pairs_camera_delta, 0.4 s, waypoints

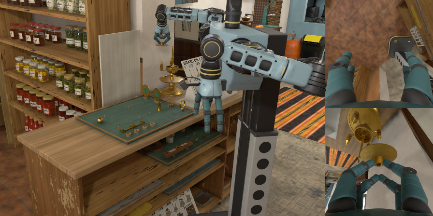R -1 -423 2116, 1 53 85, -100 -4 4, 16, tips 19 -16 130, 19 16 131, -19 6 128, -19 -6 128. L 137 33 1042, -1 93 37, -16 -37 92, 112, tips 19 66 131, 19 -66 131, -19 -66 131, -19 66 131. Base. Camera 751, 1 -93 -37

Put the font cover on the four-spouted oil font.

R: position x=+15 y=-21 z=+46 rotation rx=+0.4 ry=-0.1 rz=+0.2 grip=-15 thumb thumb_x=+0 thumb_y=+12 thumb_z=-5 index index_x=+0 index_y=-23 index_z=-11 middle middle_x=+0 middle_y=-11 middle_z=-6 ring ring_x=+0 ring_y=+11 ring_z=-6 | L: position x=+0 y=+0 z=+0 | base forward=+0 left=+0 turn_left=+0.0
